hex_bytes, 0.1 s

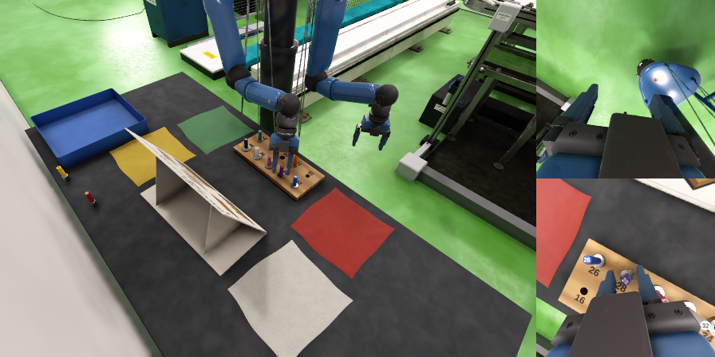R 71 727 683, -6 89 -45, -99 0 14, 38. L 426 754 863, 0 100 0, -98 0 20, 94. Base. Camera 786, 2 75 66, 100 -3 0

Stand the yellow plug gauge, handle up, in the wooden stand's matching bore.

83A80178F80080080097B800800800800800800000800800800
